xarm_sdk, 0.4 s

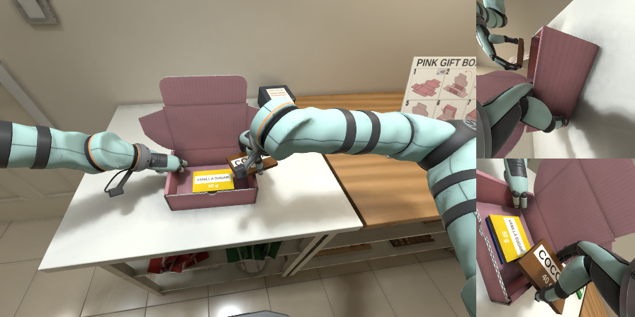R 479 -100 968, 6 -18 -98, 95 32 0, 64, tips 13 2 105, 17 78 106, 3 79 105. L 542 104 883, 49 -9 -86, 8 100 -6, 5, tips 13 -28 104, 18 -45 105, 4 -46 104. Base. Head -8 38. Camera 170 -12 1322, 66 -11 -74, -14 -99 2
right.set_servo_cartesian([479.3, -99.5, 967.7, -179.9, 11.0, 108.5])
right.set_gripper_position(676)
right.move_thumb(12.7, 1.8, 104.9)
right.move_index(17.3, 78.3, 105.6)
right.move_middle(3.4, 78.7, 105.4)
left.set_servo_cartesian([542.0, 103.5, 883.4, -176.3, 29.9, 177.5])
left.set_gripper_position(53)
left.move_thumb(13.4, -27.7, 104.5)
left.move_index(17.8, -44.8, 104.8)
left.move_middle(3.7, -45.7, 104.1)
base.move(0.0, 0.0, 0.0)
head.move(-8.0, 37.7)

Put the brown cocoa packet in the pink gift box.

right.set_servo_cartesian([487.1, -8.6, 961.2, -179.9, 10.9, 91.1])
right.set_gripper_position(523)
right.move_thumb(13.5, 22.2, 104.1)
right.move_index(17.7, 66.6, 106.9)
right.move_middle(3.6, 70.6, 105.1)
left.set_servo_cartesian([542.2, 104.3, 882.8, -176.2, 30.1, 177.5])
left.set_gripper_position(0)
left.move_thumb(14.8, -39.4, 100.7)
left.move_index(16.7, -35.7, 100.6)
left.move_middle(3.0, -43.4, 103.0)
